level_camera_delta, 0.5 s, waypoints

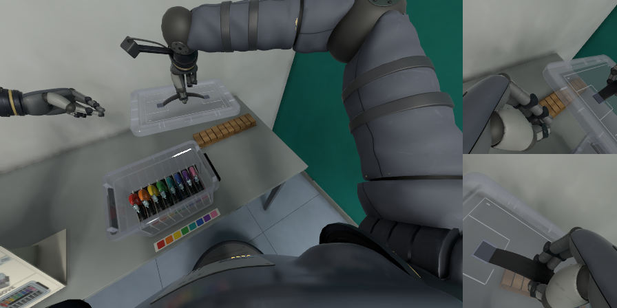R -156 300 446, -5 100 -7, -34 5 94, 1, tips 15 38 123, 23 57 124, 7 51 124, -10 43 56, -22 42 51. L -388 291 365, 85 52 -6, 3 -17 -99, 0, tips 15 -42 124, 23 -50 125, 6 -50 125, -10 -41 60, -21 -40 55. Base. Camera 626, 0 81 59, 100 0 0

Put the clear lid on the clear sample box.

R499499499499500500499t502515495i499492497m499495498r500500500l501498501 L501500499500500500501t500497499i500502500m500502500r501500501l500501500 B371489599
